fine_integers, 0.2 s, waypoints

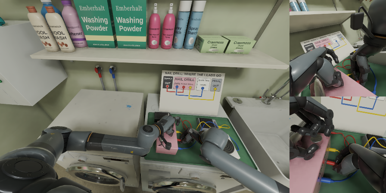R 482 -86 23, -23 41 -88, 96 -3 -26, 0, tips 20 38 123, 24 55 121, 6 44 75, -13 41 67. L 505 -29 98, 34 -45 -82, -87 18 -46, 16, tips 17 -24 106, 26 -68 109, 6 -44 75, -13 -41 66. Base. Camera 128 25 629, 71 23 -66, 31 -95 0
48189,-8586,2297,-19612,-18025,-1539,0,2046,3795,12339,2433,5538,12125,560,4382,7456,-1313,4051,6671,50481,-2890,9768,-17734,24111,-9291,1557,1693,-2382,10623,2586,-6775,10903,560,-4403,7468,-1314,-4057,6644,0,0,0

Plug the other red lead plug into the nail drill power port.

48067,-7573,2297,-19392,-18054,-1525,0,3090,4790,12141,2367,4949,11924,560,4381,7447,-1312,4046,6601,50507,-2914,8573,-17865,23846,-9586,2378,1725,-1521,10714,2584,-6795,10899,560,-4390,7414,-1332,-4068,6681,0,0,-2
